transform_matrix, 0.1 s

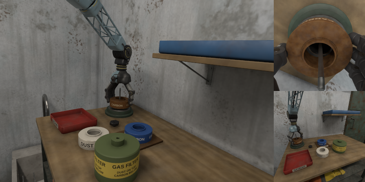R 881 202 81, -1 -1 -100, -47 88 0, 112, tips 0 -68 177, 30 60 179, 0 66 178, -30 60 179. Camera 360 -614 379, 60 76 -24, 79 -61 6
matrix: -0.884 -0.467 -0.007 0.881 -0.467 0.884 -0.005 0.202 0.009 -0.001 -1.000 0.081; gripper: 0.112; thumb: 0.000 -0.068 0.177; index: 0.030 0.060 0.179; middle: 0.000 0.066 0.178; ring: -0.030 0.060 0.179

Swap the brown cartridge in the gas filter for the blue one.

matrix: -0.884 -0.467 -0.007 0.881 -0.467 0.884 -0.003 0.203 0.008 0.001 -1.000 0.133; gripper: 0.097; thumb: 0.000 -0.051 0.177; index: 0.030 0.052 0.179; middle: 0.000 0.051 0.178; ring: -0.030 0.051 0.179
